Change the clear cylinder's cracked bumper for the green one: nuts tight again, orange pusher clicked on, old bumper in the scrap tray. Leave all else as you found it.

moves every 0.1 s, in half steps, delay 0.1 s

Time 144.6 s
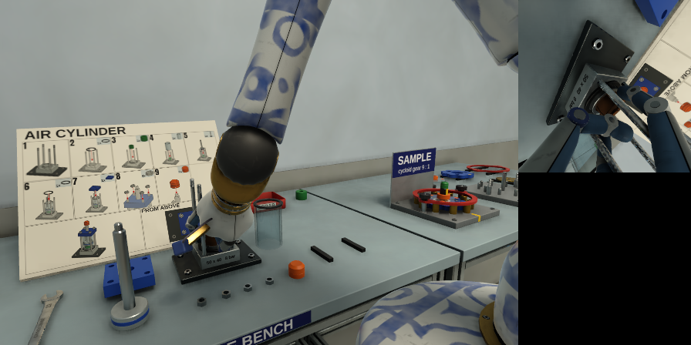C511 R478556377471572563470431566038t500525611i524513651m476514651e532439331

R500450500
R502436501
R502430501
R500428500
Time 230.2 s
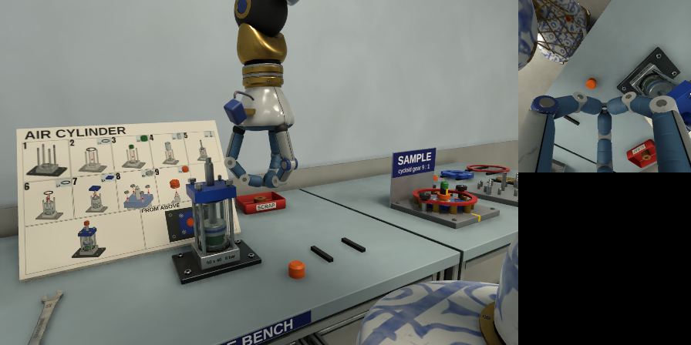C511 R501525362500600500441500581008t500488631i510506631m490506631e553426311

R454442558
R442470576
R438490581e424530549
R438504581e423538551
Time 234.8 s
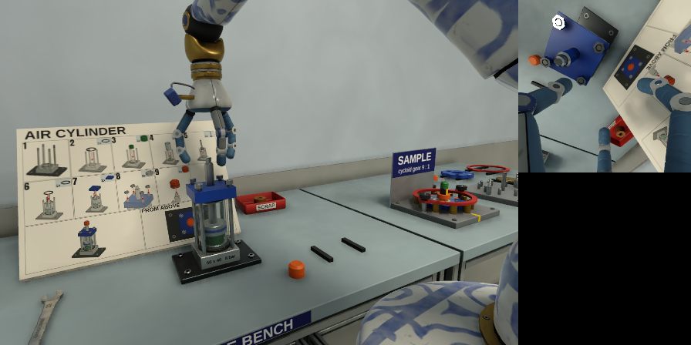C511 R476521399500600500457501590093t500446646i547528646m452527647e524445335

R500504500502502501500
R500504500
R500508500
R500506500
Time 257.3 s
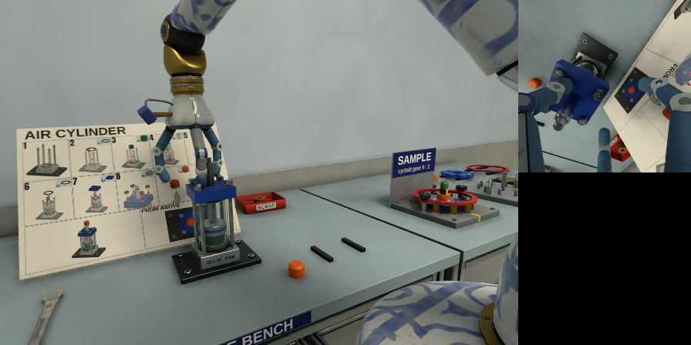C511 R469527387500600500459500591094t500447646i548528647m452528647e522444330

R509500480t500495501
R503500478t500492501
R493500475t500492500
R487500474t500491500
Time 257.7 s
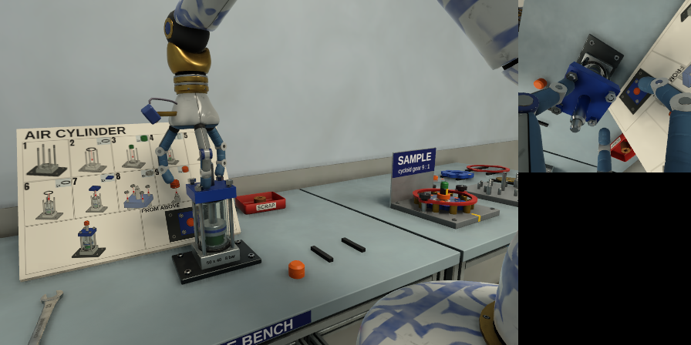C511 R471527384500600500458500591093t500447647i548528647m452528647e524441327

R488502482
Rt500499500
Rt500503500
hold
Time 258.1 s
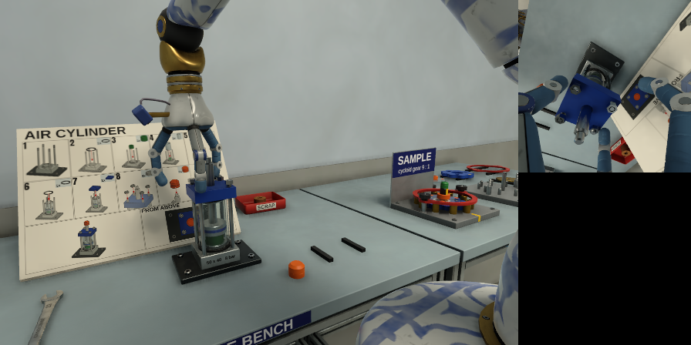C511 R469527381500600500458500591098t500440647i548528647m452528647e524441325

R498498499t500503500
R493498503
R485500507
R480500511
R484500513
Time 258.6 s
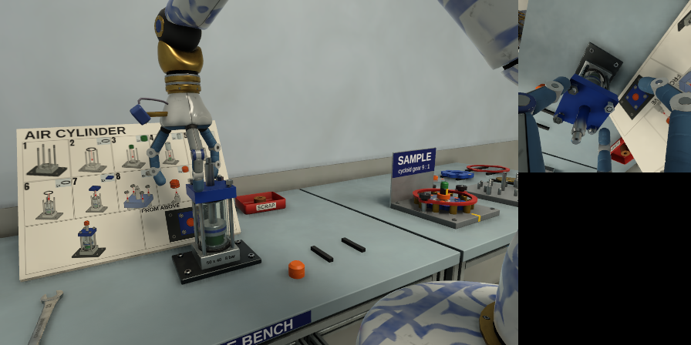C511 R467527381500600500458500591097t500443647i548528647m452528647e523442326

R487500518t500503500
R494500523t500504500
R504502522t500504500
R515502520
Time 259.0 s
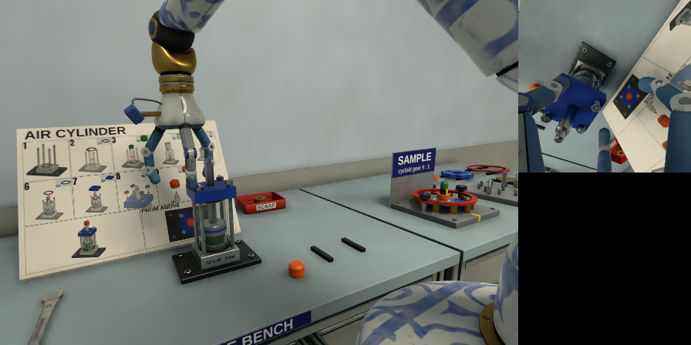C511 R464527385500600500458500591096t500443646i548528647m452528647e520444329

R524500514t500503500
R528500502
R521500490t500499500
R515500486t500497500
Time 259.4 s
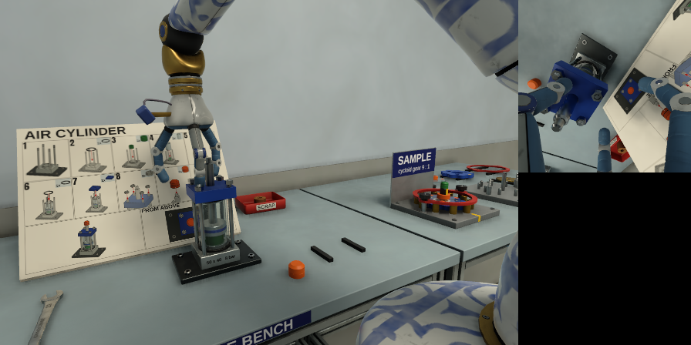C511 R468527387500600500459500591094t500447646i548528647m452528647e522444329

R508500481t500494500
R500500478t500494500
R492500480t500495500
R485500482
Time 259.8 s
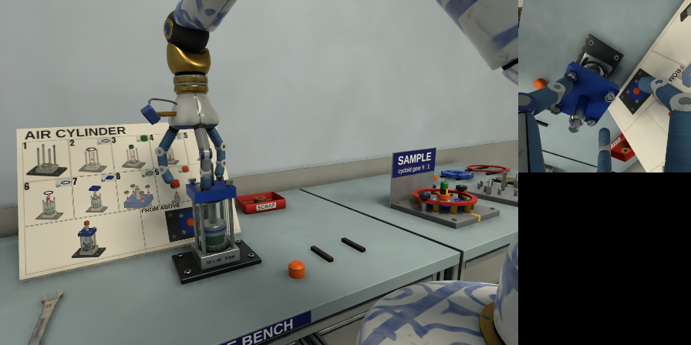C511 R471527384500600500458500591094t500446646i548528647m452528647e524441327

R481500489
R481500496
R483500503
R486500510t500502501
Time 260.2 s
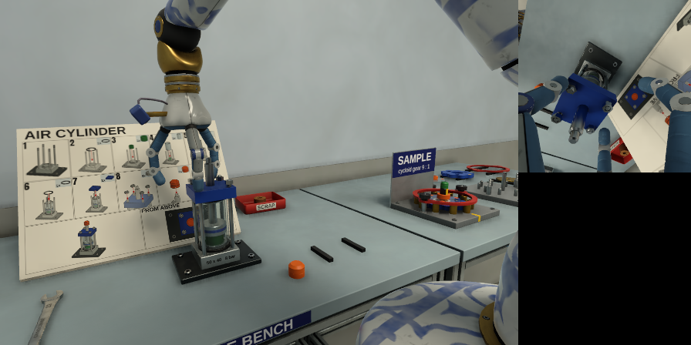C511 R467527382500600500458500591098t500441646i548528647m452528647e523442326

R490502518
R494500523t500504501
R503500524
R514502522t500506500
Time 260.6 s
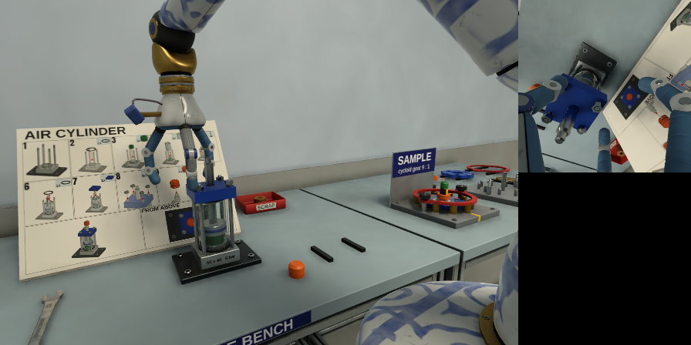C511 R464527385500600500459500591098t500440647i548528647m452528647e520445329

R526502516t500506500
R535502510t500507500
R537502504
R521500488
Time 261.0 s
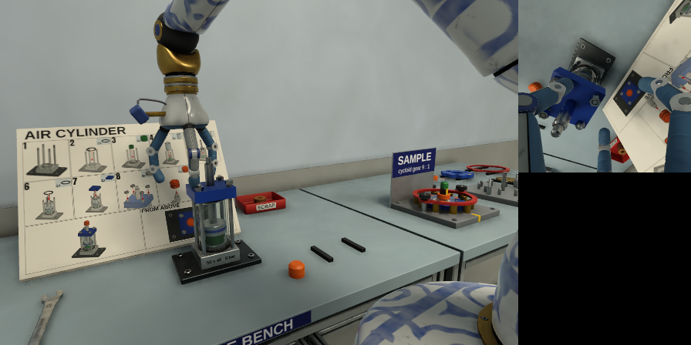C511 R467527387500600500460500592093t500448647i548528647m452528647e522444329

R507498480t500497500
R502498480
R493500478t500492500
R484502481t500492500
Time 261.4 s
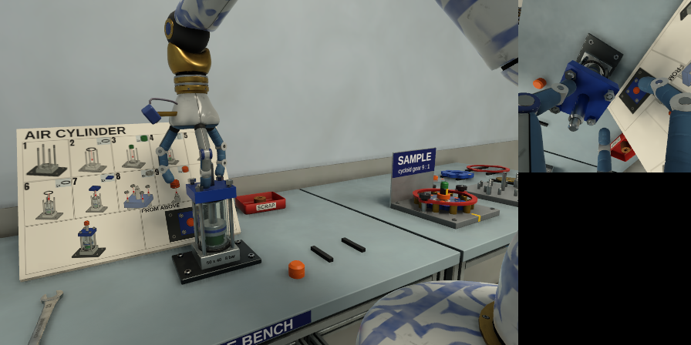C511 R471527385500600500458500591092t500450647i548528647m452528647e524441327

R481502489t500494500
R480502498
R482500505
R483500510t500502500
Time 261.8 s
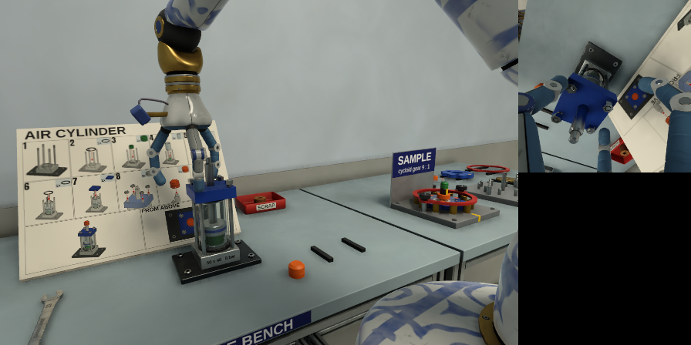C511 R467527382500600500458500591098t500440647i548528647m452528647e523442327

R489500516t500503499
R495500521t500504499
R504500522t500505500
R514500522
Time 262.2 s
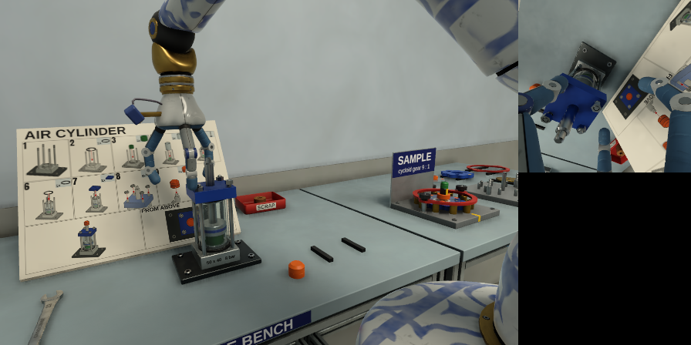C511 R464527384500600500458500591098t500441646i548528647m452528647e520444329

R525500517t500507501
R535500510t500509501
R538500502t500509500
R539502500t500506500
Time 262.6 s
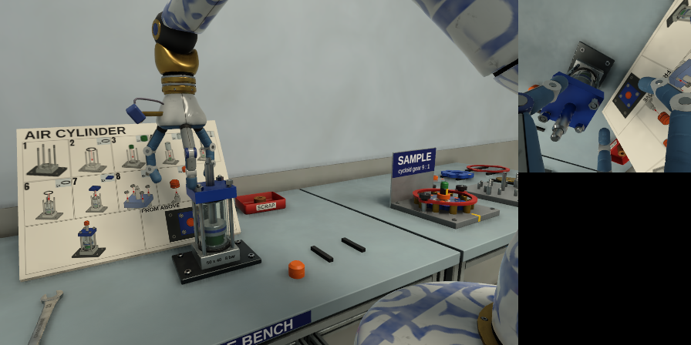C511 R465527385498600499461500592097t500442646i548528647m452528647e521444329

R535502495
R514502483t500494501
R494500474t500494501
R490500476t500494500
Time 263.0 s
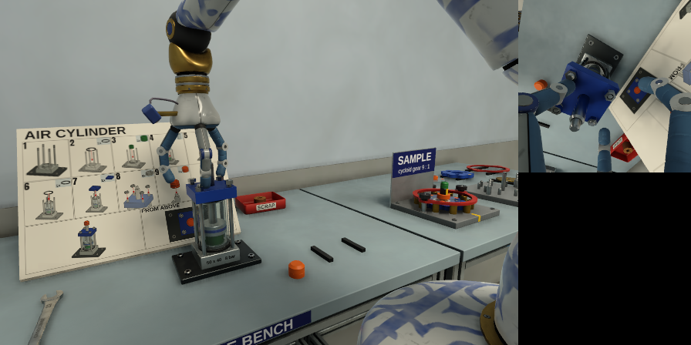C511 R471527384500600500460500592092t500450646i548528647m452528647e525441328

R488500479t500491500
Rt500492500
Rt500498500
hold
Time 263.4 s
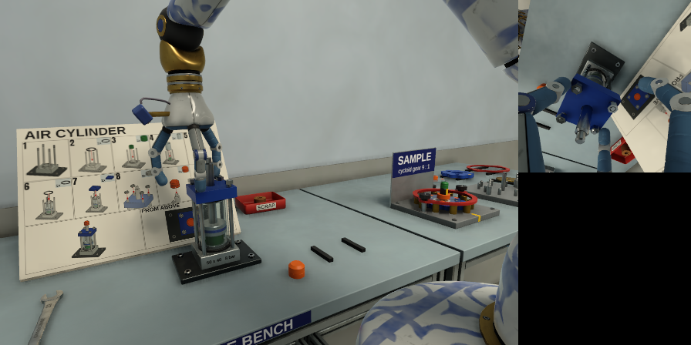C511 R469527381500600500458500591097t500442647i548528647m452528647e524440326

Rt500502500
hold
R502492501
R500484503
